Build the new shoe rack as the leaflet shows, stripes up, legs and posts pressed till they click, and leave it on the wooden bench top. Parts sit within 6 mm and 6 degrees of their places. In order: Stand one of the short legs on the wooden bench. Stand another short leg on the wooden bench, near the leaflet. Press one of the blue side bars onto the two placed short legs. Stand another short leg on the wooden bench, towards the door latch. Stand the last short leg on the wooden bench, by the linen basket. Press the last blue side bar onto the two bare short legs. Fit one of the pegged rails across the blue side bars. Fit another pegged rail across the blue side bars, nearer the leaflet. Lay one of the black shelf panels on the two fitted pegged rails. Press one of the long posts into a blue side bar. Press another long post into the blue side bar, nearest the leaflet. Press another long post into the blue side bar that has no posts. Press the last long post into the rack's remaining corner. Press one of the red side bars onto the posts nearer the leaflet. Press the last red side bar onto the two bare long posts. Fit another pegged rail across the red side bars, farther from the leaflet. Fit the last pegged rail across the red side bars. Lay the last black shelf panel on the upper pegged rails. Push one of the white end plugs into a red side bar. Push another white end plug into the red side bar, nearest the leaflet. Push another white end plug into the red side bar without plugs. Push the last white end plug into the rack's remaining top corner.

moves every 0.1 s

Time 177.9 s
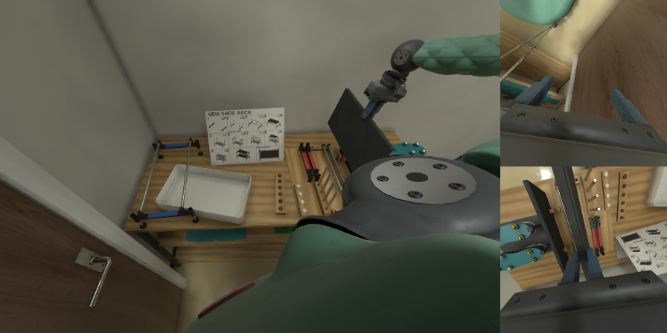C550 R609613406485599499401485495015e673522301 L424742206474587542410495456110e446622080 E462550

R440497497500499512500e499515516
R441499497499499512500e498515519
R440500497499499512500e498516520
R440500497499500512500e497516521
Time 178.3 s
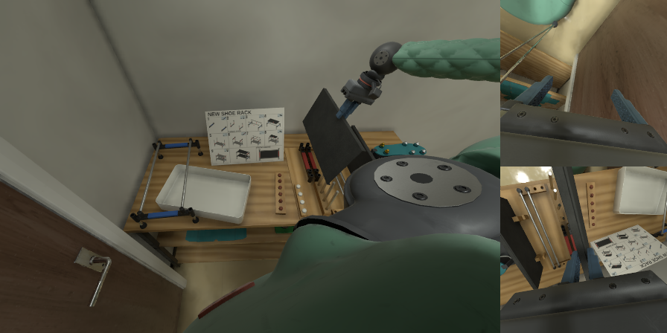C550 R583613405467594498406467494015e672528308 L424743205474587542410495456110e446622080 E462550

R441500497500500511500e496516522
R441500497500499511500
R441500497499499512500
R442501497499500512500
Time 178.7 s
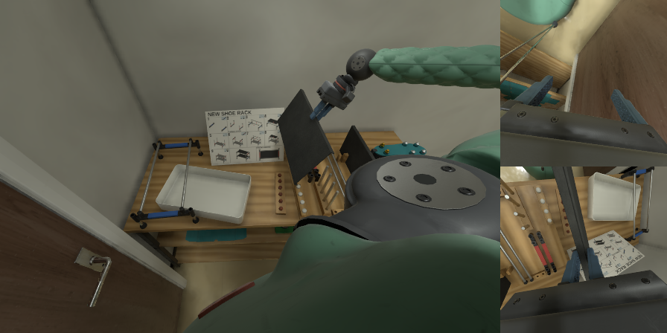C550 R558614403452588496413452494015e670535319 L424743205474587542410495456110e446622080 E462550

R442501497499500511500
R441502497499499511500
R441502497500499512500
R442502497500500512500
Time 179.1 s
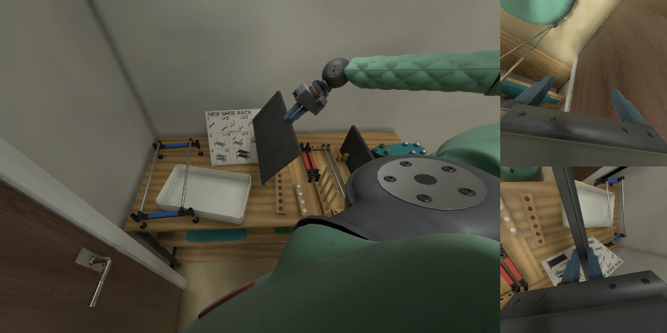C550 R533615402438578495422437494015e665541333 L424743205475587542410495456110e447622080 E462550

R442502496499500511500
R443502496499499511500
R442502496499499511500
R443502497500500511500
